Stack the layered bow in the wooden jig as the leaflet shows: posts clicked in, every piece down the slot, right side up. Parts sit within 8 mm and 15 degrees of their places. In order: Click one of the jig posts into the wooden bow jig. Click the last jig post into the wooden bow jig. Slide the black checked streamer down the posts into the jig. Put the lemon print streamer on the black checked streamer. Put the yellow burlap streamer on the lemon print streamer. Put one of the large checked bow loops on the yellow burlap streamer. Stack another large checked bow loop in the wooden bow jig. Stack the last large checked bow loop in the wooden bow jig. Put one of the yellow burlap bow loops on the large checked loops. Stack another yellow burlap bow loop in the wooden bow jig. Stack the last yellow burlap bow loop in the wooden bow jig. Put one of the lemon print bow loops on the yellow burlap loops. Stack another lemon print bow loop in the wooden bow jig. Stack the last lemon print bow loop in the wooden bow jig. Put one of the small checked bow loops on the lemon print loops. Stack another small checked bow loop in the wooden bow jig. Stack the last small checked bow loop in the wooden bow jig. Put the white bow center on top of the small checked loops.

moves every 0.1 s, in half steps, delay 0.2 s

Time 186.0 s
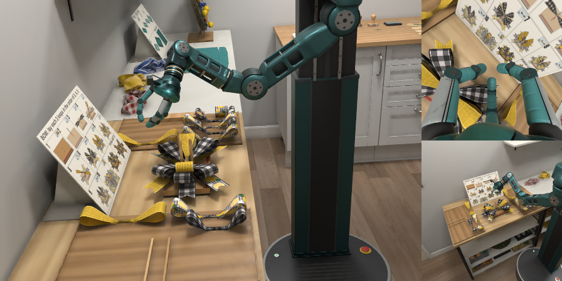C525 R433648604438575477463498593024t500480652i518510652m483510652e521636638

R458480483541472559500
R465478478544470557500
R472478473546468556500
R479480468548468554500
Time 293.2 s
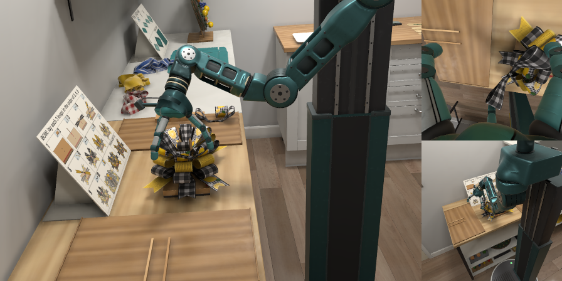C525 R459646553491598485547518586147t500405645i585549644m415549644e534614566

R489466593502524500500
R494484590500524500500
R497504585500522500500
R498526562500516502500
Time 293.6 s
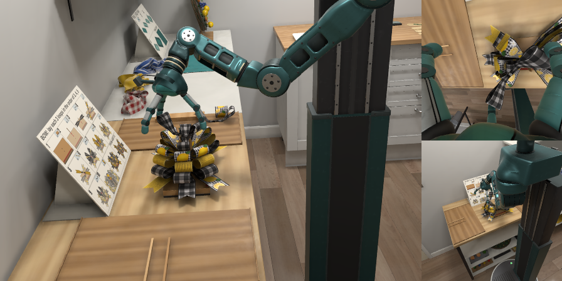C525 R455638573488598487562518576147t500405645i585549644m415549644e531609575

R500540536500510500500
R501538516
R499524504502502500500
R500512500
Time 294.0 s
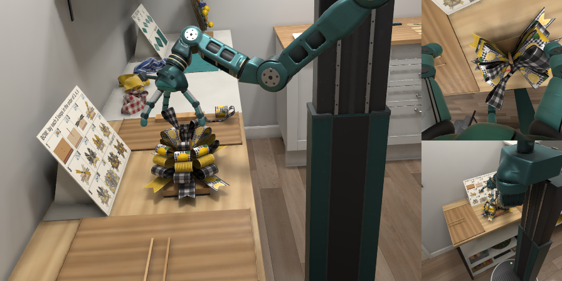C525 R455642587487598487571518568147t500405645i585549644m415549644e533609581

R500504498
hold
hold
R500506500
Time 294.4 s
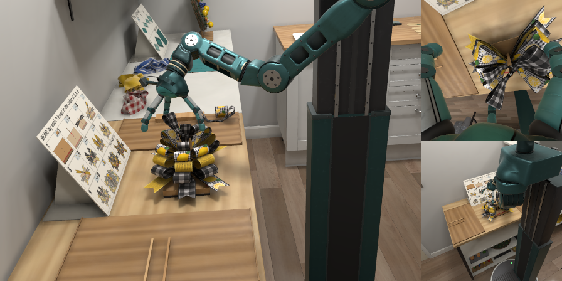C525 R455645587487598488572518567147t500405645i585549644m415549644e533609581

R500512500
R500518500
R500520500
R500526500
R500532500
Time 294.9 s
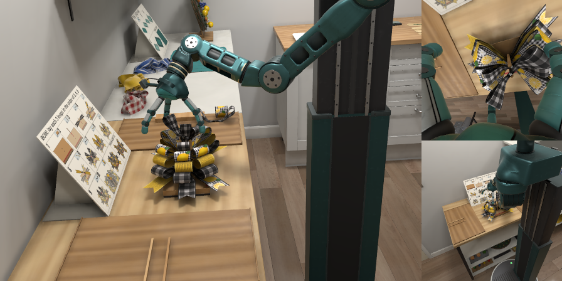C525 R455648587487598488572518567147t500405645i585549644m415549644e534610580

R500530500
R500522500
R500514500
R500508500
